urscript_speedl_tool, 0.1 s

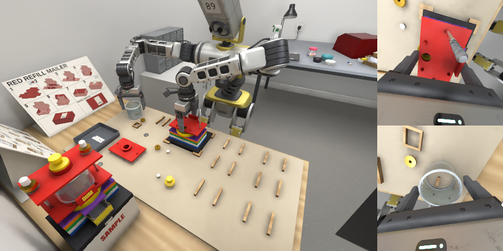R -318 514 822, 0 100 0, -100 0 2, 102. L -17 467 609, 1 100 0, 52 0 86, 93. Base. Camera 1398, -2 62 78, 100 3 0

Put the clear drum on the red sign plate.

speedl(in_tool([0.000, -0.002, 0.008, 0.00, 0.00, 0.00]), a=5) # right
rq_move(18) # right
speedl(in_tool([0.003, -0.004, 0.010, 0.00, 0.00, 0.00]), a=5) # left
rq_move(51) # left
set_base([0.000, 0.000, 0.00])
